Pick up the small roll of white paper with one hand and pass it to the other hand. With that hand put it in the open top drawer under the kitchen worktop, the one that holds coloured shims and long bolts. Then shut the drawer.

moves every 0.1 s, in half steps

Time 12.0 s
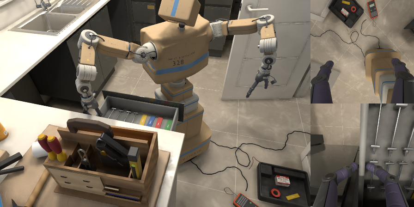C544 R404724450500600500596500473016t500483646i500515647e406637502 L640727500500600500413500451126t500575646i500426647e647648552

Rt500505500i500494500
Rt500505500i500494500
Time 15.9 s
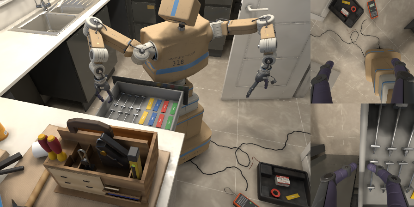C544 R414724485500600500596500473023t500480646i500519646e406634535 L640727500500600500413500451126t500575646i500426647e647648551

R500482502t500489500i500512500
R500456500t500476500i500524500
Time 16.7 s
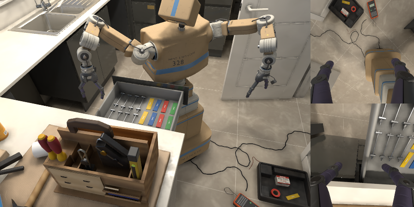C544 R402699468499597476599497483090t500446646i500553647e408633539 L640727500500600500413500451126t500575646i500426647e647648552

R444448415462484505500
R444450413460484505500
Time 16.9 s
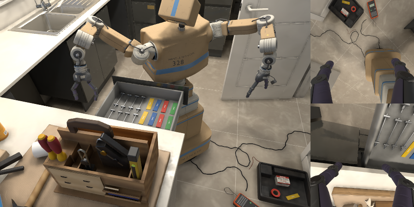C544 R396694458500593464599496490090t500446646i500553647e407634538 L640727500500600500413500451126t500575646i500426647e647648552

R444454413462484505500
R446454413462486507500e473538471
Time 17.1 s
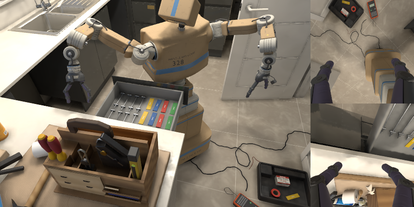C544 R391691451500589455600497495090t500446646i500553647e405636536 L640727500500600500413500451126t500575646i500426647e647648552

R450456409462486505500
R453456403462486505500
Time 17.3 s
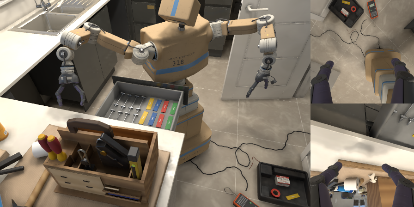C544 R386686441502582443600498500090t500446646i500553647e402640532 L640727500500600500413500451126t500575646i500426647e647648552

R457458403464486505500
R461458399466488505500
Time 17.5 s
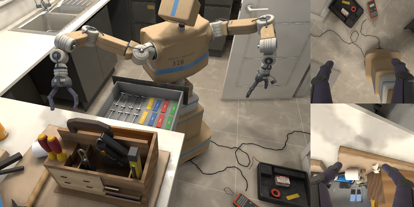C544 R381682431504575434600500506090t500446646i500553647e401642527 L640727500500600500413500451126t500575646i500426647e647648552

R465458397468488505500
R469460395470488505500
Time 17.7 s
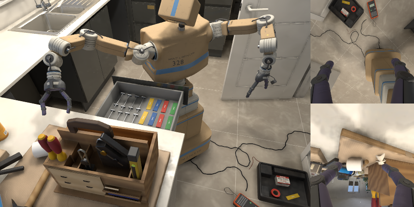C544 R377677417507566425599503511090t500446646i500553647e400643519 L640727500500600500413500451126t500575646i500426647e647648552

R473462397472490503500
R475462397472490503500
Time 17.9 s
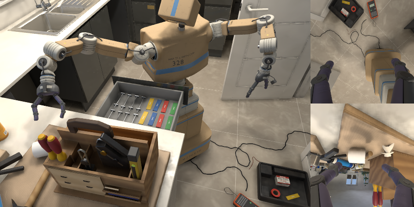C544 R374673406510559420599504515090t500446646i500553647e401643510 L640727500500600500413500451126t500575646i500426647e647648552

R480468411476492503500
R486478432482496502500
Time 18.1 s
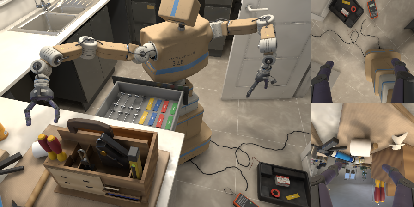C544 R372670397512553416598507518090t500446646i500553647e403644500 L640727500500600500413500451126t500575646i500426647e647648552

R491486462488498502500
R496490486
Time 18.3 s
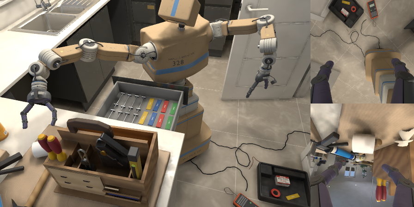C544 R371669394512551415598508518090t500446646i500553647e405644495 L640727500500600500413500451126t500575646i500426647e647648552

R500494498
hold
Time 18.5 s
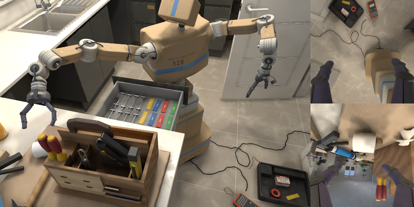C544 R371669394512550414598508518090t500446646i500553647e405645495 L640727500500600500413500451126t500575646i500426647e647648552

hold
hold
hold
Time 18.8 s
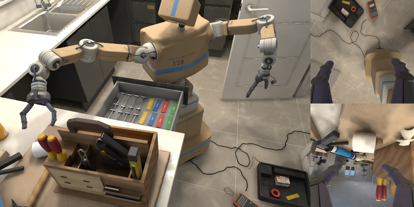C544 R371669393512550414598508518090t500446646i500553647e405645495 L640727500500600500413500451126t500575646i500426647e647648552

R502498506
hold
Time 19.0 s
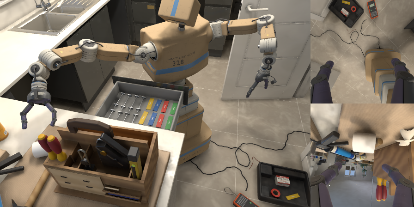C544 R371669394512550414598508518090t500446646i500553647e405645495 L640727500500600500413500451126t500575646i500426647e647648552

hold
hold
R504510492
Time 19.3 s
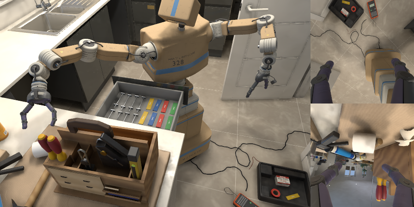C544 R371669394512550414598508518090t500446646i500553647e405645495 L640727500500600500413500451126t500575646i500426647e647648552

R505524480
R507536472
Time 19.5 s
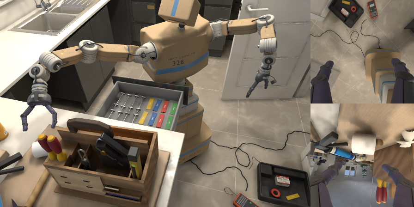C544 R371671392512550414598508518090t500446646i500553647e405646493 L640727500500600500413500451126t500575646i500426647e647648552

R507540470t500508500i500495500
R507542468
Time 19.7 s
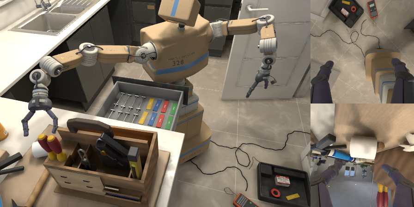C544 R372676388512550414598508518088t500448646i500552647e405649491 L640727500500600500413500451126t500575646i500426647e647648552

R505538470i500495500
R505530476t500501500i500495500
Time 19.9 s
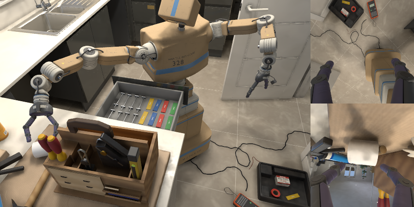C544 R372681384512550414598508518079t500454646i500548647e406651487 L640727500500600500413500451126t500575646i500426647e647648552

R506524484498502500500i500495500
R504510494t500501500i500495500
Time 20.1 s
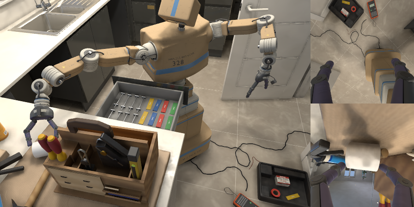C544 R373684382511550414598508518076t500453646i500546647e407653486 L640727500500600500413500451126t500575646i500426647e647648552

Rt500502500i500495500
Rt500503500i500495500
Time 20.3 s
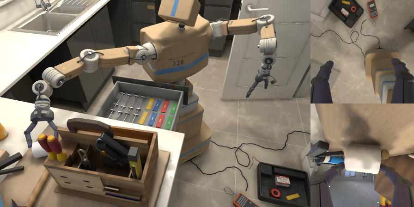C544 R373684381511550414598508517072t500454646i500543647e407654486 L640727500500600500413500451126t500575646i500426647e647648552

R502496504t500503500i500495500
Rt500504500i500495500
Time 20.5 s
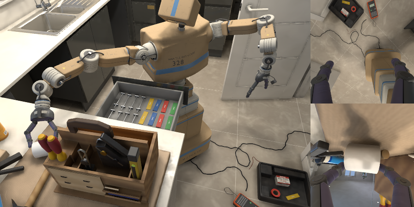C544 R373684381511550414598508517068t500456646i500540647e407654485 L640727500500600500413500451126t500575646i500426647e647648552

Rt500505500i500495500
Rt500502500i500497500
Rt500505500i500491499
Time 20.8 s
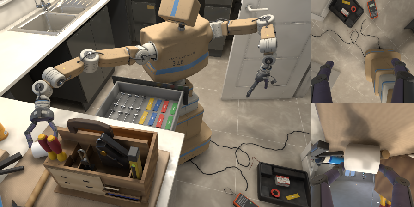C544 R373684381511550414598508517064t500458646i500538647e407654485 L640727500500600500413500451126t500575646i500426647e647648552

Rt500509499i500486498
Ri500485498
Rt500511498i500485497
Rt500511499i500485498
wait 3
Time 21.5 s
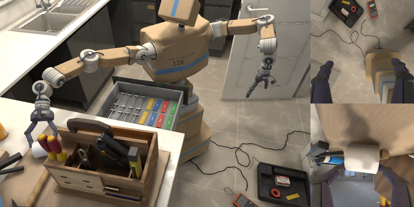C544 R373684381511550414598508517061t500460646i500537647e407654485 L640727500500600500413500451126t500575646i500426647e647648552

R502494506
hold
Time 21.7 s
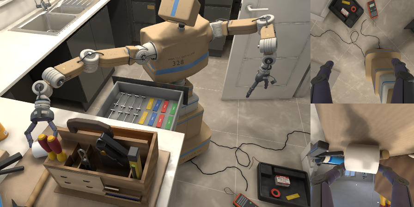C544 R373684381511550414598508517061t500460646i500537647e407654485 L640727500500600500413500451126t500575646i500426647e647648552

hold
hold
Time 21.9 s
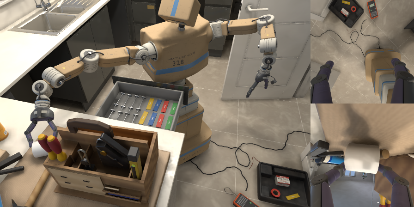C544 R373684381511550414598508517061t500460646i500537647e407654486 L640727500500600500413500451126t500575646i500426647e647648552

R495474520504498498500 L482484498494506502500t500488500i500512500
R489450536506496494500 L460470491488514502500e494472510
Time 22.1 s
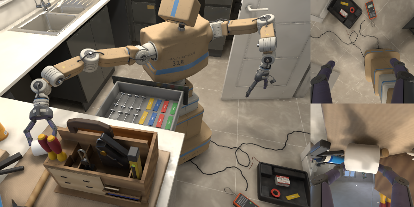C544 R372681383512551415598507518061t500460646i500537647e407653485 L638725499499600497411498454118t500567647i500433647e647647552

R497432556510494490500 L440456488482520504500t500489499i500511499e488452516
R512434570516490486500 L426448484480524505500t500493499i500510499e482446516
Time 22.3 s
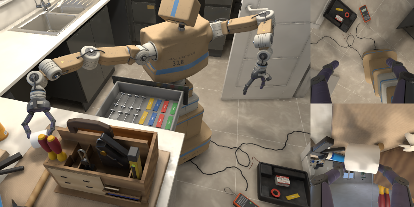C544 R372675389517554417598502521061t500460646i500537647e408649485 L631721497498600491408494461105t500561646i500439647e647642554

R540450581520486483500 L418442482478528507500t500494500i500504500e484454516
R566476584523486479500 L415442480478530507500t500495500i500505500
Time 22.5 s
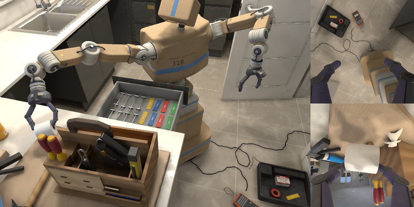C544 R377671397524558422597494525061t500460646i500537647e409644488 L622715495495599484405490471098t500557646i500443646e645637556

R584492590525484477500 L414440482476530507500t500500501i500506501
R586500588525484479500 L416442482476528507500t500493502i500523500
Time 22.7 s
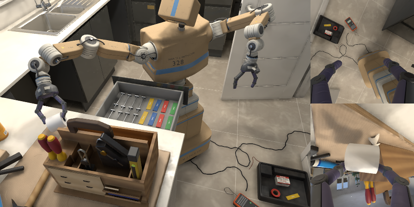C544 R385671406533562429594484529061t500460646i500537647e408639495 L613709493491597476402486483093t500557646i500447647e644635558

R588504586525484479500 L415442480476528509500t500498500i500502500
R590506584525484479500 L415444480476528509500t500498500i500502500
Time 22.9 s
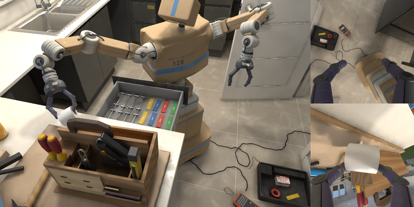C544 R394671414540565436591475532061t500460646i500537647e406637502 L604703490486594470402483494082t500553647i500454647e643633558

R592506580525484479500 L418446482476528507500t500501499i500490500
R596506575525484477500 L418446484476528507500
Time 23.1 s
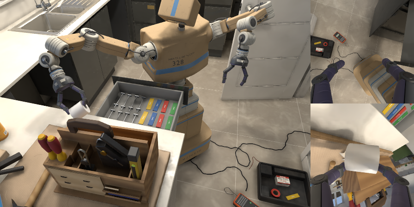C544 R404672422548567443588465534061t500460646i500537647e405636508 L595697488480591464402481505087t500554647i500450647e642631558

R596508569525482477500 L420450486478528507500
R600512567525482477500 L420452486476530507500
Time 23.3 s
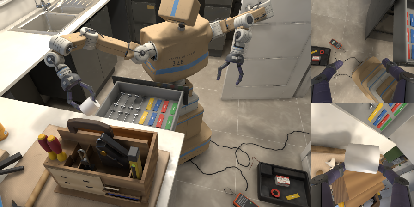C544 R411673427555567450584458535061t500460646i500537647e404637511 L588694487476588460403480514089t500554646i500448647e641630557

R604514563525482479500e487518528 L418454486476530507500
R606514561525484479500e485524526 L420456488476528507500
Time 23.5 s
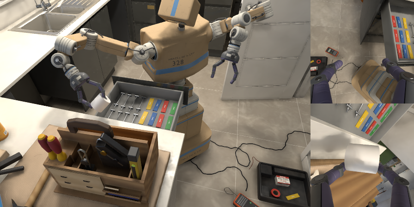C544 R425675435564566461577447535061t500460646i500537647e402639514 L577688485468583455406480529090t500554646i500447647e639630556

R606514557525484479500e484532514 L420458490476528507500
R605516553523484477500e482542506 L422460492476528507500
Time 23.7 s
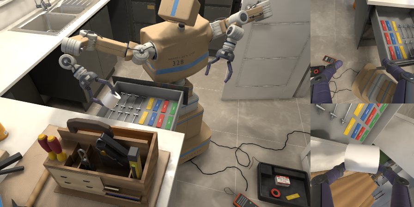C544 R436676440571564470571438534061t500460646i500537647e400642517 L568684484462579452410481540090t500554646i500447647e637629555

R609518551523484477500 L422464494476528509500
R609518549523484479500 L424468496478528509500e488502482
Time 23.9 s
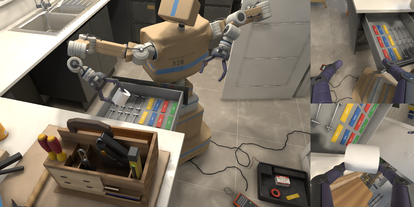C544 R447678445577560479564430532061t500460646i500537647e398648518 L560680483454573450415482550090t500554646i500447647e636629553

R611518547523484479500 L424472498476530507500
R609518543521484479500 L426476500476528507500
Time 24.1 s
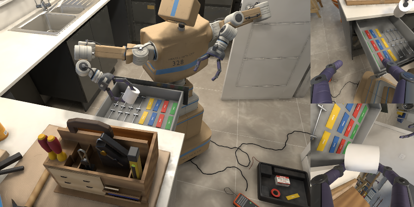C544 R458680450582556487557423529061t500460646i500537647e396656515 L552677482448568449421485560090t500554646i500447647e634629551

R613518543521484477500 L424478502476530507500
R613520541523484477500 L424478502476530507500
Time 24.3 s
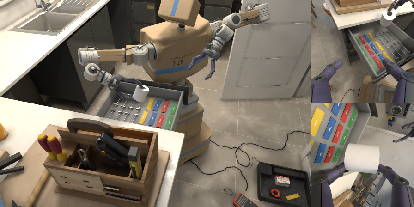C544 R470683454586550496549417525061t500460646i500537647e395663512 L544675482441563449429489569090t500554646i500447647e633630548

R611520541523484479500 L426480500476528507500
R611518541521484479500 L424484498476528507500
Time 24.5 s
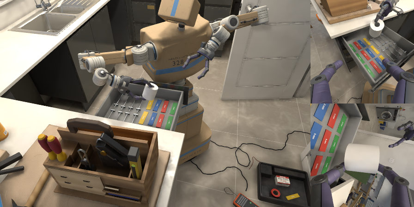C544 R481685458590544505542412520061t500460646i500537647e396668509 L535673482435558451436493577090t500554646i500447647e631631545

R609516541519486479500 L422498490480524507500
R603516539519488479500 L421510480482522506500
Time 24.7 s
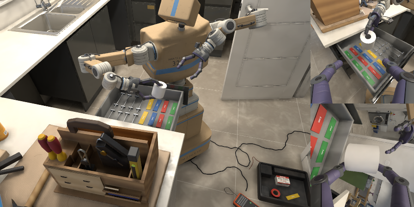C544 R490686461592539511537408517061t500460646i500537647e396671505 L529673481431554452442497581090t500554646i500447647e627634540

R579512532516490484500 L441518480488514504500
R555508523512492490500 L464518483492508502500
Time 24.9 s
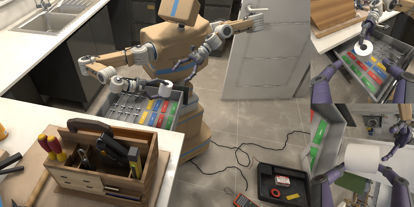C544 R499688464593531518530405512061t500460646i500537647e397672502 L521676478427551454447500585090t500554646i500447647e623636536

R532502515506496494500 L482510492
hold
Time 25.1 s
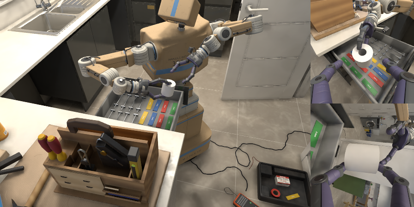C544 R502689465594529519528405510061t500460646i500537647e398672499 L519677477426550455448501585090t500554646i500447647e622638534

hold
hold
hold
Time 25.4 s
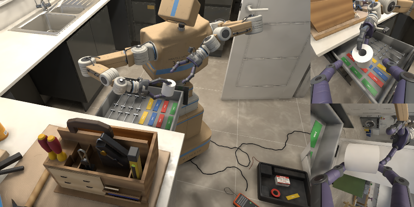C544 R502689465594529519528405510061t500460646i500537647e398672499 L519677477426550454448501585090t500554646i500447647e622638534

hold
R500498502 L502496504
R500498500 L502494506
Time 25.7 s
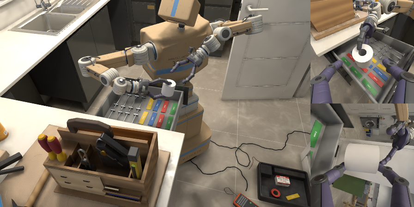C544 R502689465594529519528404510061t500460646i500537647e398672499 L519677477426550454448501585090t500554646i500447647e622638534

hold
hold
hold
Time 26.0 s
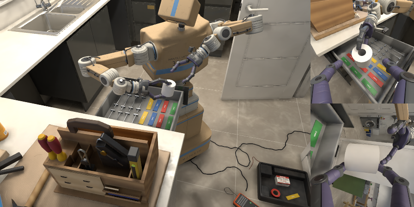C544 R502689465594529519528404510061t500460646i500537647e398672499 L520676478426550454448501585090t500554646i500447647e622638534

L486508492
L470520483500500502500t500493500i500503500
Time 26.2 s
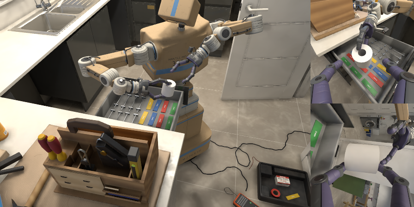C544 R502689465594529519528405510061t500460646i500537647e398672499 L519677477426550454448501585090t500554646i500447647e621638533

L459526475
L459526475498500502500i500503500
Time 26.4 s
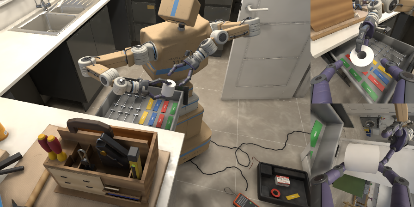C544 R502689465594529519528405510061t500460646i500537647e398672499 L514680474426550455448500585083t500548646i500449647e617640530

L465522479t500499500i500504500
L474518485
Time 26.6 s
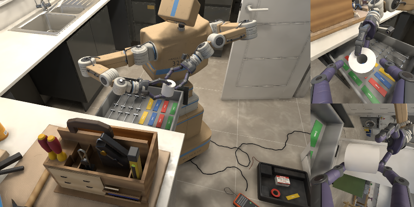C544 R502689465594529519528405510061t500460646i500537647e398672499 L511682472426549455448500585081t500547646i500450647e613643527

L486508492t500499500i500504500
L494502500t500498500i500504500
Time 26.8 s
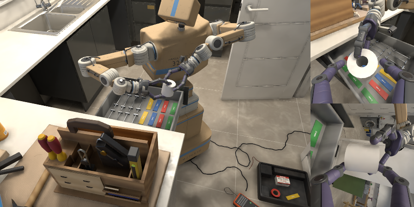C544 R502689465594529519528405510061t500460646i500537647e398672499 L508684470426549455448500585078t500547646i500453647e611644526

Li500504500
Lt500498500i500504500
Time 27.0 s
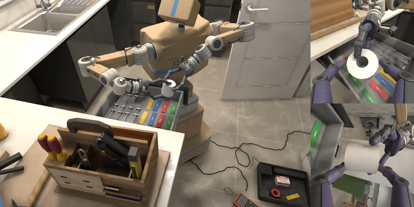C544 R502689465594529519528405510061t500460646i500537647e398672499 L508684470426549454448501585074t500546646i500455647e611644526

Lt500497500i500504500
Li500504500
Lt500496500i500505500
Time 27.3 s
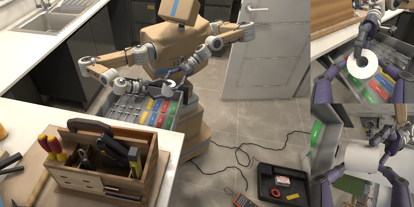C544 R502689465594529519528405510061t500460646i500537647e398672499 L508684470426549454448501585069t500543646i500458647e611644526

Lt500496500i500505500
Lt500496500i500505500
Lt500495500i500500499
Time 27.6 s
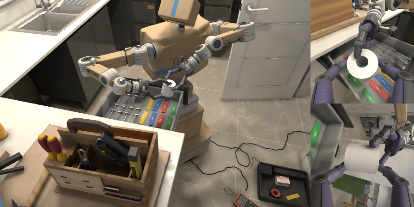C544 R502689465594529519528405510061t500460646i500537647e398672499 L508684470426549454448501585063t500540646i500461647e611644526

Lt500497499i500505499
Lt500494499i500511498
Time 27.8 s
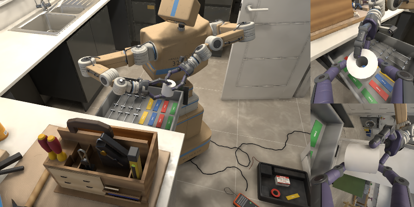C544 R502689465594529519528405510061t500460646i500537647e398672499 L508684470426549454448500585062t500539646i500461647e611644526

Rt500507499i500488498 Lt500491499i500516498
Rt500502500i500496500 Lt500491499
Rt500499500i500501500 Lt500489499i500516498
Rt500497500i500503500
Rt500496500i500505500
